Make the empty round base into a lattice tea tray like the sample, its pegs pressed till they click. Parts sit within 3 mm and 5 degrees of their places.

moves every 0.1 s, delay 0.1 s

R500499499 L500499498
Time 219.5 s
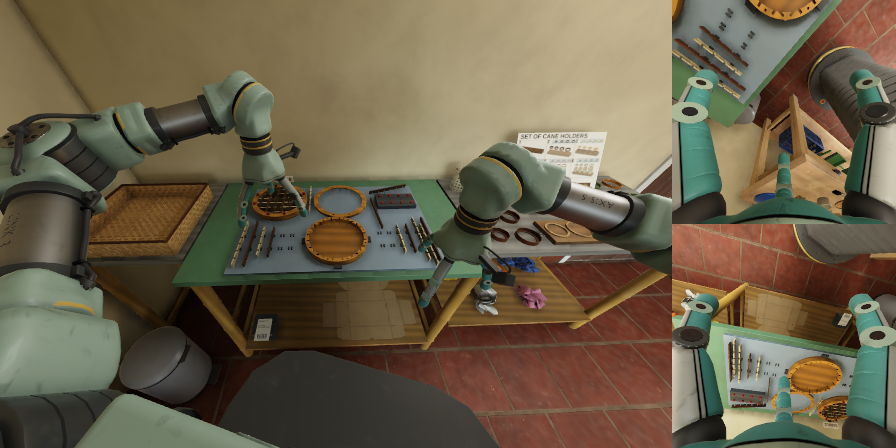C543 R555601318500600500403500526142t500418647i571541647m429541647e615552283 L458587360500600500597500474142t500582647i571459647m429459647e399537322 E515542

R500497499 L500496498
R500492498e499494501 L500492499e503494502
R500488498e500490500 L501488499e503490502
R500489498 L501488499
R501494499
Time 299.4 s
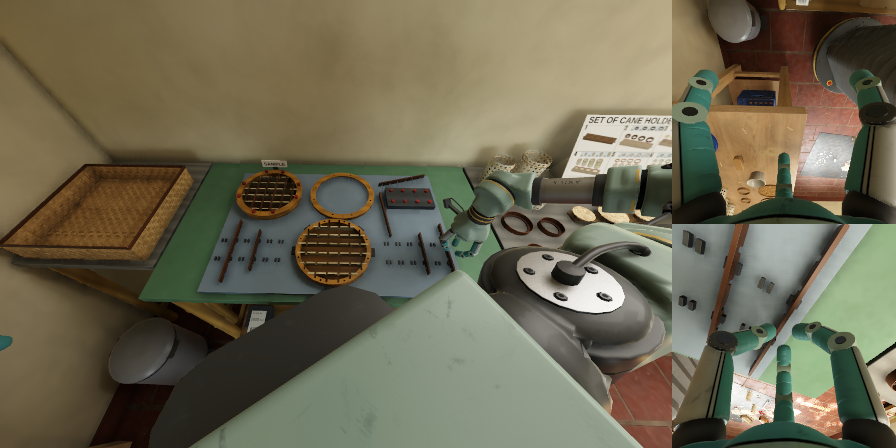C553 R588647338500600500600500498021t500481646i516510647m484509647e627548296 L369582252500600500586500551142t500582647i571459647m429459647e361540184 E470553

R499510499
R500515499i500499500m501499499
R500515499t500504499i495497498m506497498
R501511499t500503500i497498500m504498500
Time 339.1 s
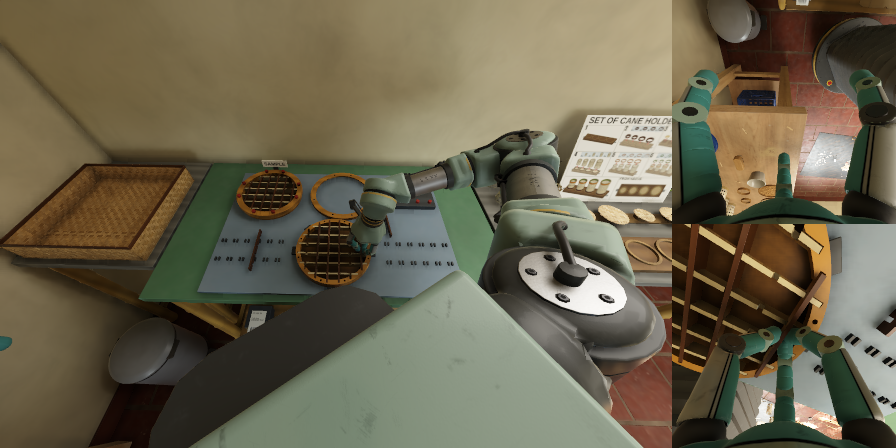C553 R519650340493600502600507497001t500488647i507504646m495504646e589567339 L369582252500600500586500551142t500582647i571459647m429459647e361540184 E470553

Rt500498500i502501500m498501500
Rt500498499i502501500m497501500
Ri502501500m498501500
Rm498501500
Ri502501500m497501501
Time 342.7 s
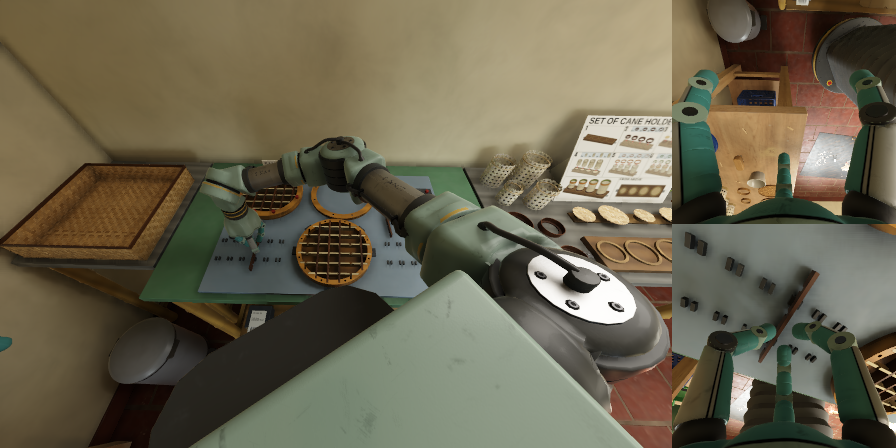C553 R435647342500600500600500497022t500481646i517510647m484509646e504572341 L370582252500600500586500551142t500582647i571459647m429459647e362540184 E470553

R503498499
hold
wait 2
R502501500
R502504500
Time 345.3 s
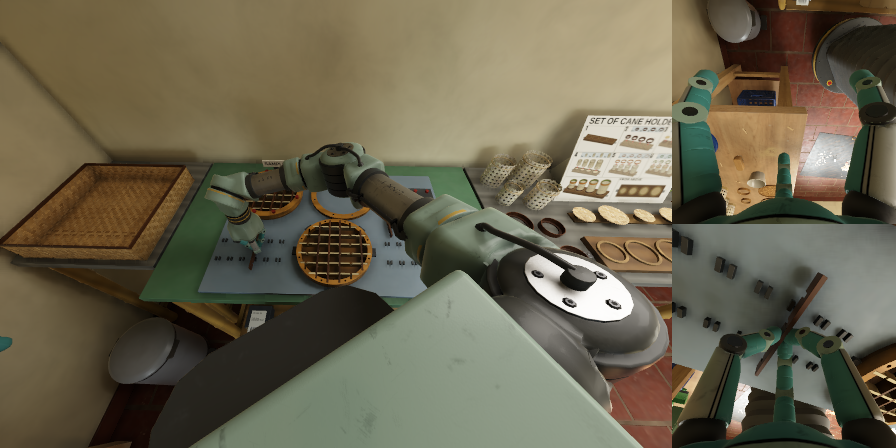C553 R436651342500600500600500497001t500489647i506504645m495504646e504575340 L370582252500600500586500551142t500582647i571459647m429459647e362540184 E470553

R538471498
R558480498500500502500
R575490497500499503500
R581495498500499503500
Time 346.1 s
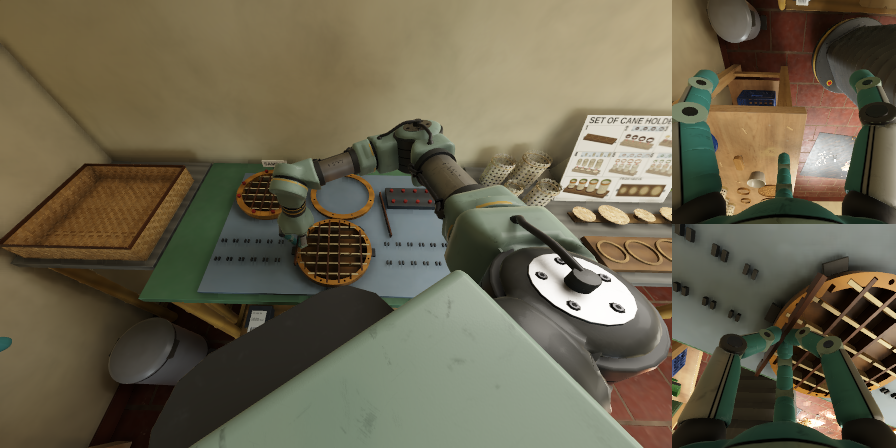C553 R472643341495600500600505498001t500489647i506504645m495504646e541569351 L369582251500600500586500551142t500582647i571459647m429459647e361540183 E470553

R511508499
hold
hold
hold
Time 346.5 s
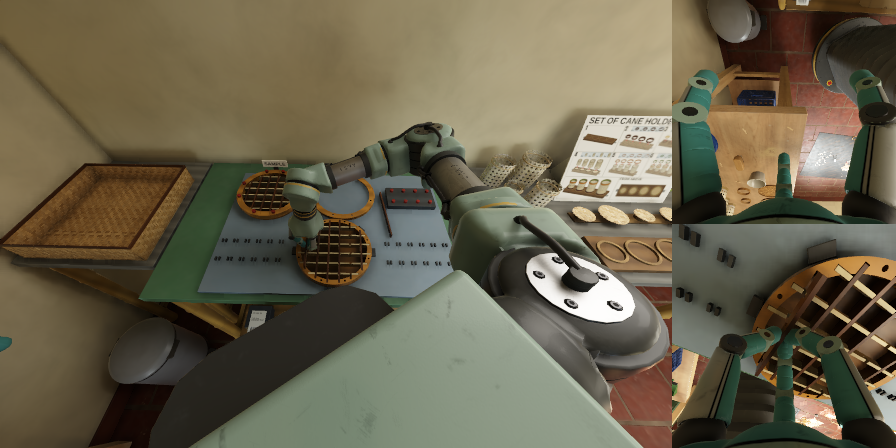C553 R477646341495600500600505498001t500489647i506504645m495504646e548570350 L369582252500600500586500551142t500582647i571459647m429459647e361540184 E470553

hold
R501499499
R500501500500500499500
R500503500500500498500
R500505500
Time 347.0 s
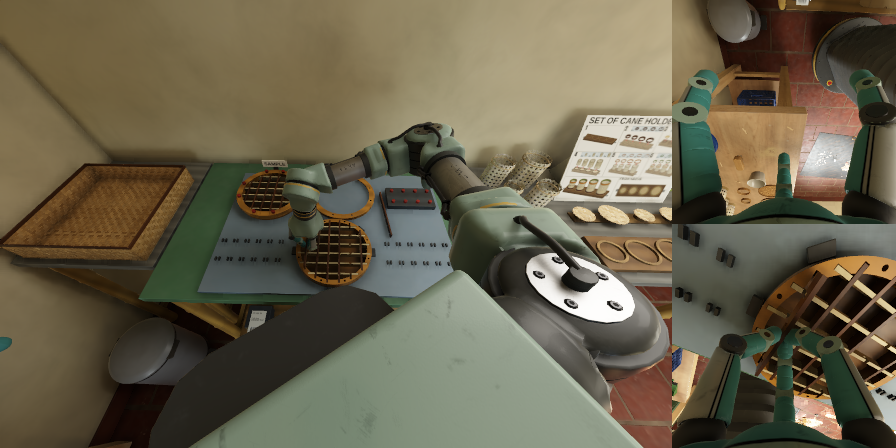C553 R476646341495600500600505498001t500489647i506504645m495504646e547570351 L369582252500600500586500551142t500582647i571459647m429459647e361540184 E470553

R501505499
R501504499
R502504499
R501504500
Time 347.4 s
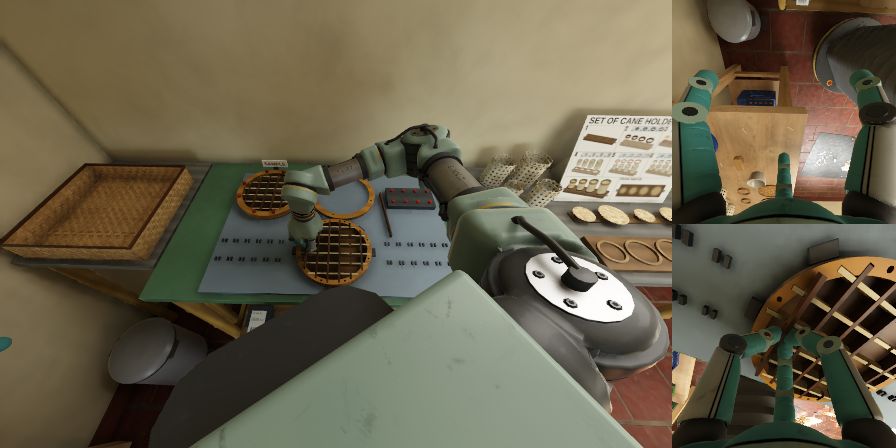C553 R476648341497600500600503498001t500489647i506504645m495504646e546571350 L369582252500600500586500551142t500582647i571459647m429459647e362540184 E470553

R501504500
R501504500
R501503499
hold
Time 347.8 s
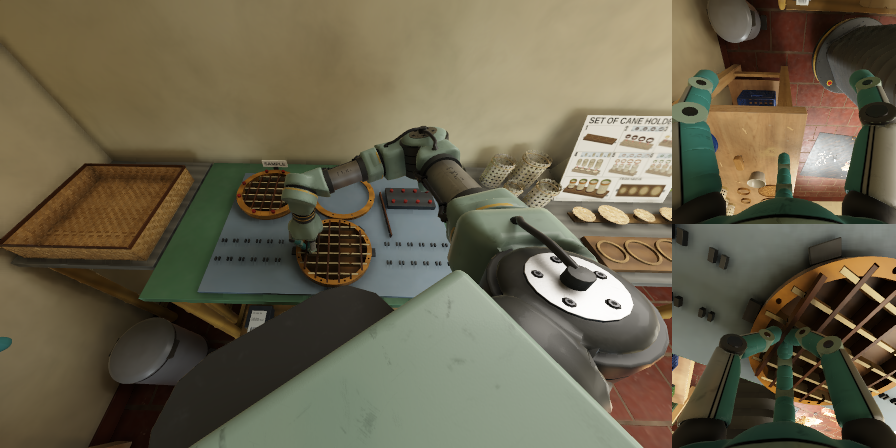C553 R476650341497600500600503498001t500489647i506504645m495504646e546572350 L369582252500600500586500551142t500582647i571459647m429459647e361540184 E470553

hold
hold
Rt500512494i489493492m512492492
Rt500504499i496497498m504497498
Rt500499500i501500500m499500500
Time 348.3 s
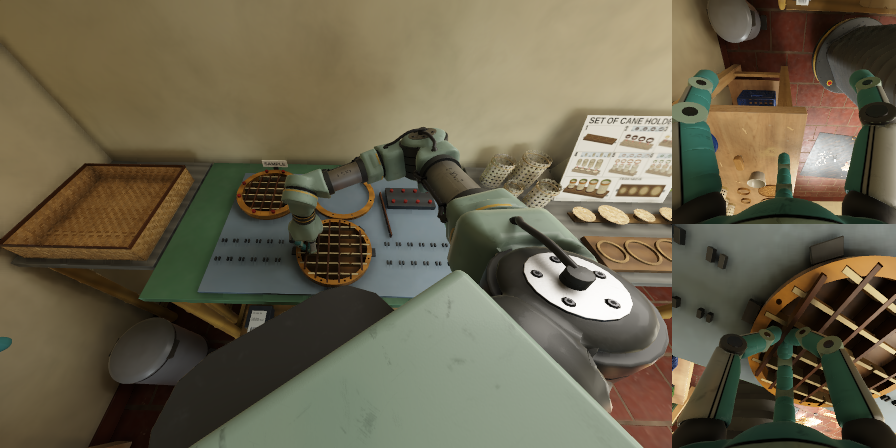C553 R476650341497600500600503498001t500489647i506505645m495505646e546572350 L369582252500600500586500551142t500582647i571459647m429459647e361540184 E470553

Rt500498500i502501500m498501500
Rt500497499i503501500m497502500
Ri503501500
Ri502501500m497501500
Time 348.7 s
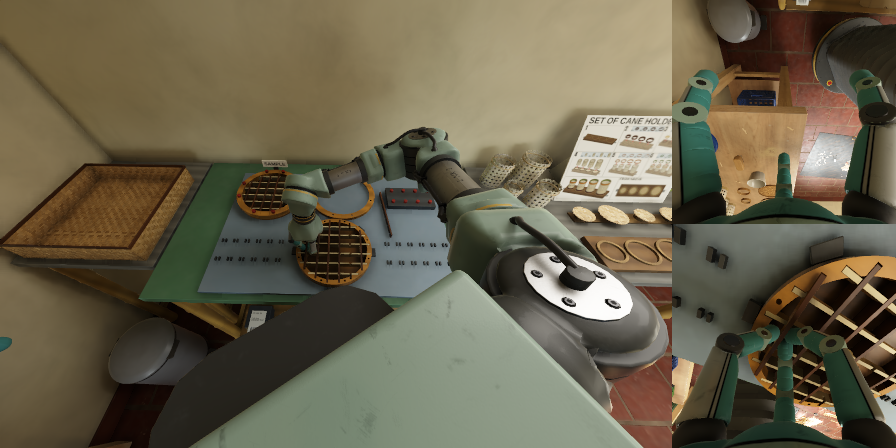C553 R476650341497600500600503498006t500485647i508506645m493506646e546572350 L369582252500600500586500551142t500582647i571459647m429459647e361540184 E470553

Rt500498500i502501500m497501500
R501499500t500497500i505502501m493503501
R502496500i506503501m492503501
R502492500t500496500i508503502m490503502
R503488500i509503503m490503503
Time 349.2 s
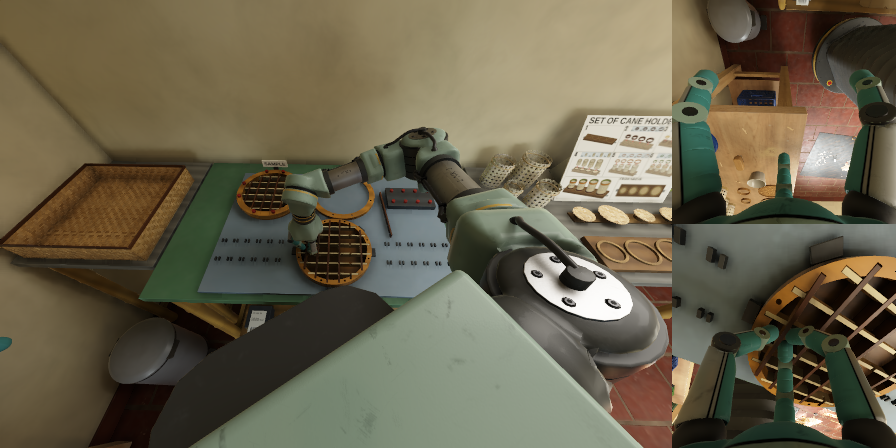C553 R476650341497600500600503498008t500484646i508506644m492507644e546572350 L369582252500600500586500551142t500582647i571459647m429459647e361540184 E470553

R505485501t500497501i510504503m489504503
R517485506t500499501i503502501m496502501
R531485513500499500500m500501500
R551490522500498499500i498499499m503499499
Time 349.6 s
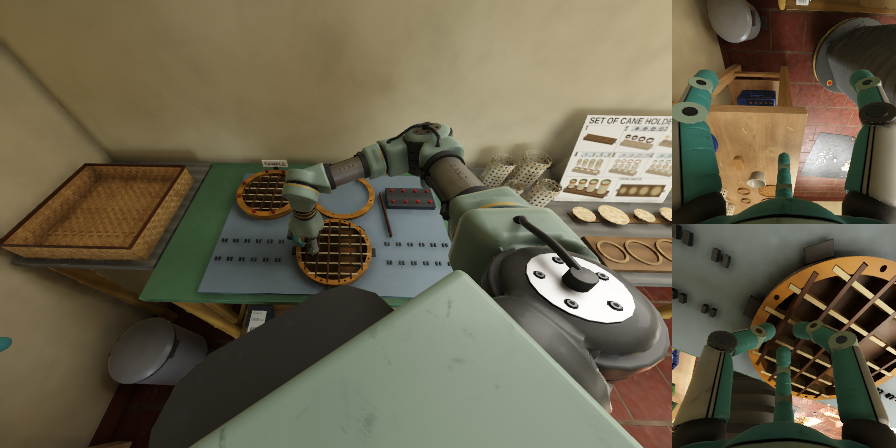C553 R478646341497600500600503498026t500480647i518510647m480510647e548570351 L369582251500600500586500551142t500582647i571459647m429459647e362540184 E470553

R565494528t500501499
R575498532500497499500
R578499533500497499500
R578499533500497499500
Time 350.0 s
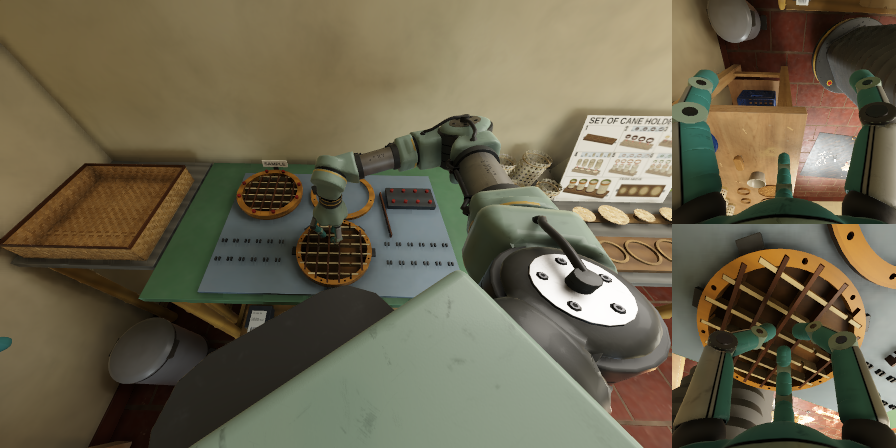C553 R497644350498600500600502500023t500481646i517510646m483510647e566565348 L369582252500600500586500551142t500582647i571459647m429459647e361540184 E470553

R578499533500497499500
R578499533500497499500
R576499533500497499500
R568499529500497499500
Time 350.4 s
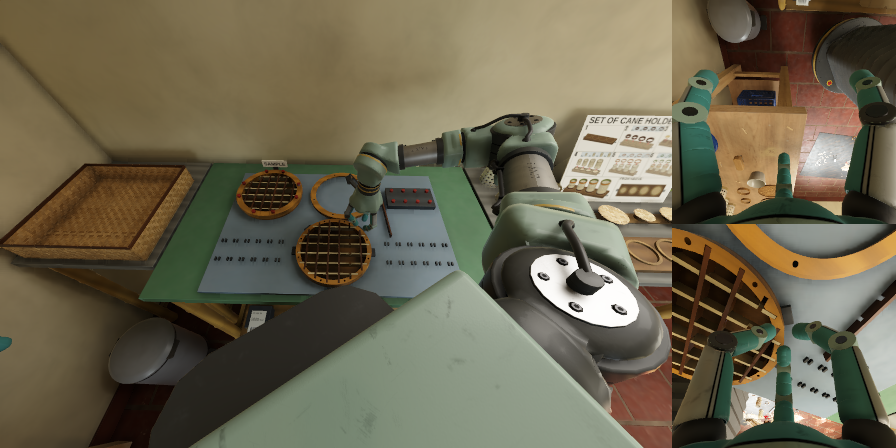C553 R522644361498600500600502504022t500481646i517509646m483510646e587561341 L369582252500600500586500551142t500582647i571459647m429459647e361540184 E470553

R556499524
R537501515501498499500
R521504508
R508507503
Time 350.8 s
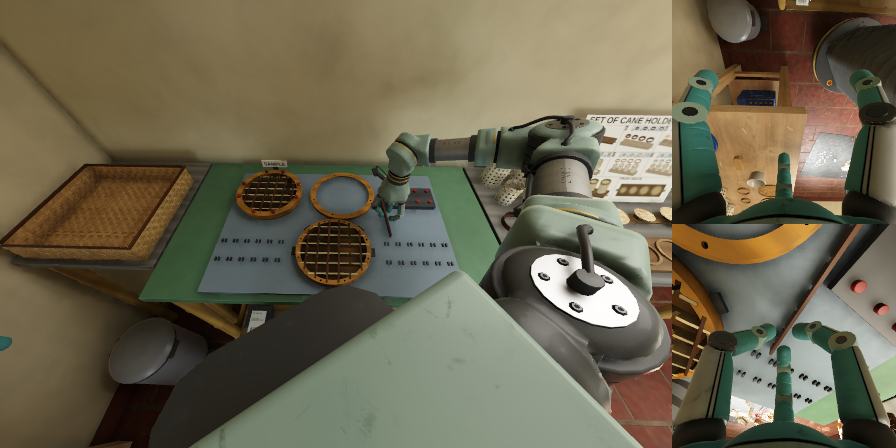C553 R542644370499600500600501506022t500481646i517509646m483510646e597559334 L369582252500600500586500551142t500582647i571459647m429459647e361540184 E470553

R503508501
R500506499
R500503499
hold
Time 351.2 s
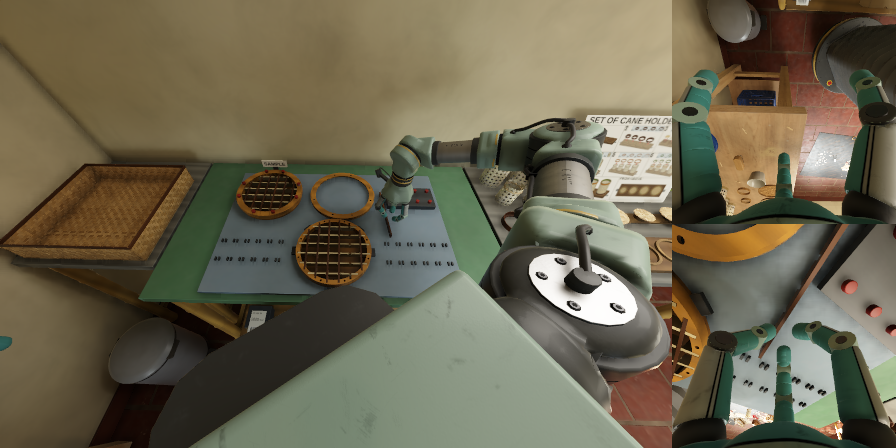C553 R545647371500600500600500507022t500481646i517509646m483510646e598560334 L369582252500600500586500551142t500582647i571459647m429459647e361540184 E470553

hold
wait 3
R499499499
hold
hold
